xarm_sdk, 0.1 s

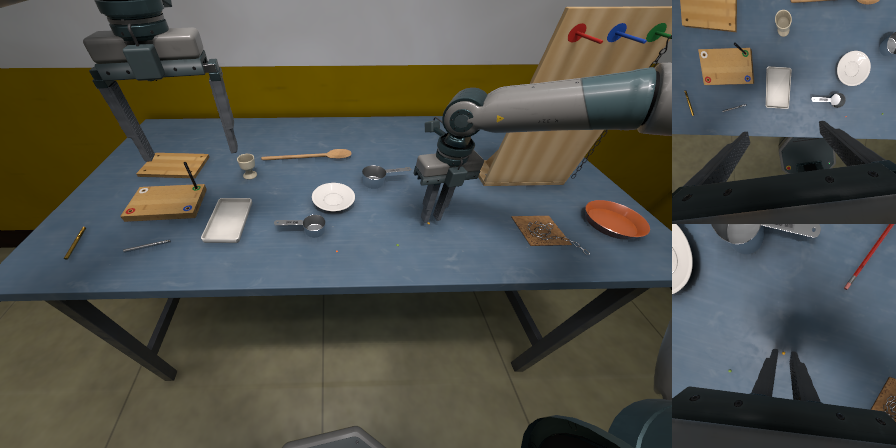R 578 -346 30, 0 0 -100, 0 -100 0, 22. L 600 146 260, 0 0 -100, 0 -100 0, 128. Camera 135 -16 509, 69 -13 -72, -19 -98 0
right.set_servo_cartesian([577.7, -346.1, 30.1, -179.9, 0.2, 0.0])
right.set_gripper_position(147)
left.set_servo_cartesian([599.9, 146.4, 260.0, -179.9, 0.1, 0.1])
left.set_gripper_position(850)

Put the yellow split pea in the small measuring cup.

right.set_servo_cartesian([577.9, -345.5, 27.9, -180.0, 0.1, 0.0])
left.set_servo_cartesian([600.0, 146.4, 260.0, -179.9, 0.0, 0.1])
